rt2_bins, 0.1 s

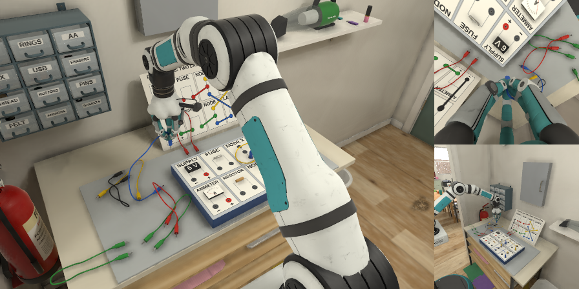R 716 -35 203, 0 -3 -100, 18 98 -3, 2, tips 0 -8 149, 8 -2 146, 5 8 148, -5 8 148, -9 -2 147. Base. Camera -35 255 811, 66 -41 -63, -52 -85 1

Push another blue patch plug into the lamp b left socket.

0 126 127 144 128 128 125 255 128 129 125 127 128 127 128 127 127 128 128 128 129 128 127 128 128 128
